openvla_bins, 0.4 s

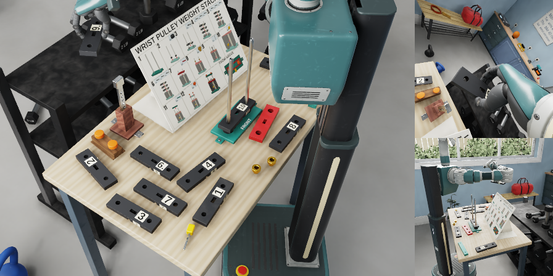R -310 -286 1265, -6 59 80, -100 -7 -2, 40, tips 15 19 124, 24 74 125, 7 74 125, -10 42 56, -22 41 51. Base. Camera 1108, 0 -67 -75

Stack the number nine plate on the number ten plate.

126 128 129 128 128 128 67 128 128 128 128 128 128 128 128 128 128 128 128 128 128 128 118 134 123
